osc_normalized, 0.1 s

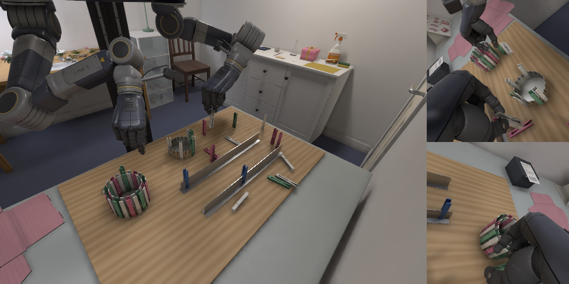R 488 0 127, 1 0 -100, 96 -26 1, 12, tips 15 28 124, 15 66 126, 6 44 75, -10 40 66, -22 39 60. L 438 233 167, 1 -4 -100, -29 96 -4, 0, tips 15 -37 124, 17 -58 125, 6 -45 63, -10 -42 56, -22 -42 51. Base. Camera 942 -14 473, -70 36 -61, 42 90 4

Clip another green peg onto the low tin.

[0.016, -0.079, 0.001, 0.001, -0.002, -0.117, 0.76, 0.000, 0.000, 0.000, 0.000, 0.000, 0.000, 0.000, 0.000, 0.000, 0.000, 0.000, 0.000, 0.000, 0.000, 0.000, -0.021, -0.101, 0.001, -0.008, 0.003, -0.085, 1.00, 0.000, 0.000, 0.000, 0.000, 0.000, 0.000, 0.000, 0.000, 0.000, 0.000, 0.000, 0.000, 0.000, 0.000, 0.000, 0.000, 0.000, 0.000]
